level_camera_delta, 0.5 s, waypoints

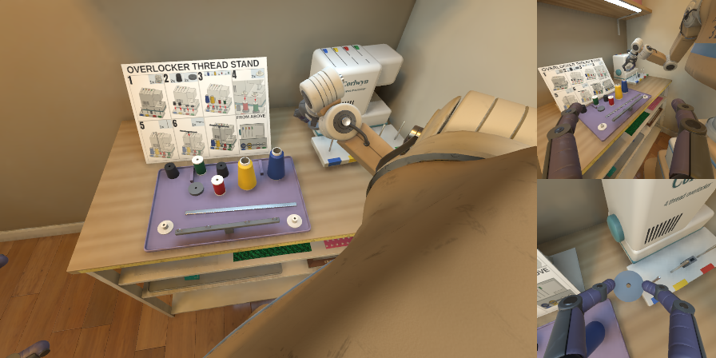R 136 444 563, 14 79 60, 96 5 -29, 38, tips 0 -24 146, 0 30 146. L -319 332 62, 65 13 74, 75 2 -66, 126, tips 0 75 146, 0 -74 147. Base. Head -48 52. Camera 604, 0 79 62, 100 0 0

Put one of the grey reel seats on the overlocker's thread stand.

R695496540490548497485t500516495i500475493 L500500500 B500500500
